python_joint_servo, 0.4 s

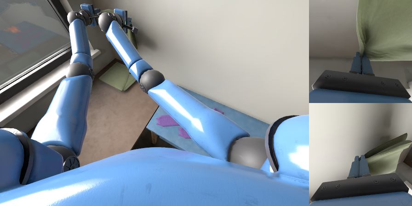R joints -36 73 41 -54 -66 -34, 822 119 450, 92 -24 -31, -28 17 -95, 5. L joints 13 73 37 40 -37 48, 950 326 449, 97 -17 -17, -15 9 -98, 8. Torso joints 625. Base. Camera 98 -3 734, 50 -2 -87, -4 -100 0
right.servo_j([-0.627, 1.281, 0.723, -0.942, -1.143, -0.596])
right.gripper.move(0.005)
left.servo_j([0.224, 1.270, 0.641, 0.697, -0.642, 0.844])
left.gripper.move(0.008)
torso.move(0.625)
base.move(0.000, 0.000, 0.000)

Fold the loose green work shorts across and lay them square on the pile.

right.servo_j([-0.625, 1.301, 0.688, -0.949, -1.139, -0.580])
right.gripper.move(0.000)
left.servo_j([0.218, 1.284, 0.607, 0.700, -0.610, 0.837])
left.gripper.move(0.006)
